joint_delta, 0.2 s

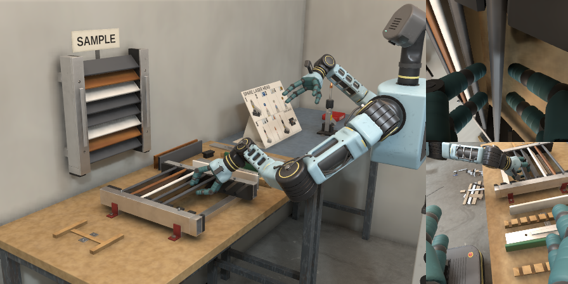R joints 44 47 -16 104 113 -87 56, 468 -150 322, 5 88 -48, 98 -13 -13, 112, tips 19 -66 131, 19 66 131, -19 66 131, -19 -66 131. L joints 40 40 -52 93 7 -73 54, 633 300 60, 69 35 -64, -68 1 -73, 21, tips 19 19 130, 19 -19 131, -19 -18 131, -19 18 131. Torso joints 698. Base. Camera -268 1553 694, 53 -79 -29, -83 -56 1

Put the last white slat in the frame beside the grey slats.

R500500500501500500500500 L487533513572513459503501t500501500i500499500m500498500r500502500 B500500500
